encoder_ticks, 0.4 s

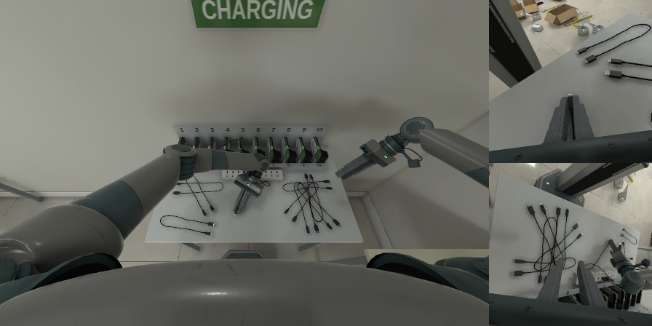R joints 34 73 -47 101 109 -78 14, 456 -399 220, -15 55 -82, 0 83 56, 28. L joints 57 0 -105 65 91 -100 37, 381 32 17, -58 40 -71, 56 83 0, 11. Torso joints 910. Base. Head 0 56. Camera 126 -4 803, 56 0 -83, 0 -100 0
2439,2874,1511,3192,3286,1157,2211,28,2692,2052,851,2784,3085,914,2466,11,910,0,0,2048,2047,2685

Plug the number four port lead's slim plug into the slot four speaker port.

2439,2874,1511,3193,3286,1157,2212,28,2721,2088,874,2875,3095,913,2493,0,911,0,0,2048,2047,2684
